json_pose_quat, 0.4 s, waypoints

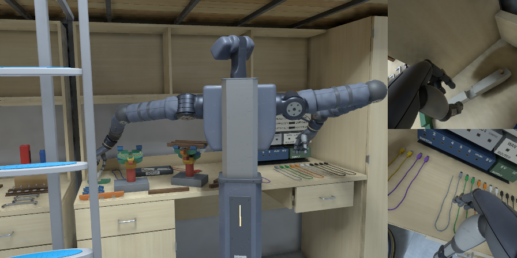R 383 -325 156, -18 20 -96, 96 26 -12, 96, tips 15 -12 123, 21 106 124, 4 106 125, -13 107 122, -28 104 102. L 382 796 57, 0 0 -100, 26 -97 0, 16, tips 15 -25 125, 15 -69 126, 6 -43 74, -10 -40 66, -21 -39 59. Base. Camera -1314 23 478, 99 12 -11, 12 -99 -2
{"right": {"position": [0.383, -0.325, 0.156], "rotation": [0.135, -0.607, -0.783, -0.026], "gripper": 0.096, "thumb": [0.015, -0.012, 0.123], "index": [0.021, 0.106, 0.124], "middle": [0.004, 0.106, 0.125], "ring": [-0.013, 0.107, 0.122], "little": [-0.028, 0.104, 0.102]}, "left": {"position": [0.382, 0.796, 0.057], "rotation": [0.001, 0.991, 0.130, -0.001], "gripper": 0.016, "thumb": [0.015, -0.025, 0.125], "index": [0.015, -0.069, 0.126], "middle": [0.006, -0.043, 0.074], "ring": [-0.010, -0.040, 0.066], "little": [-0.021, -0.039, 0.059]}, "base": [0.000, 0.000, 0.000]}

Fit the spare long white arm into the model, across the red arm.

{"left": {"position": [0.385, 0.797, 0.044], "rotation": [-0.003, 0.992, 0.129, 0.000], "gripper": 0.017, "thumb": [0.015, -0.024, 0.125], "middle": [0.007, -0.043, 0.074], "ring": [-0.010, -0.041, 0.065]}}
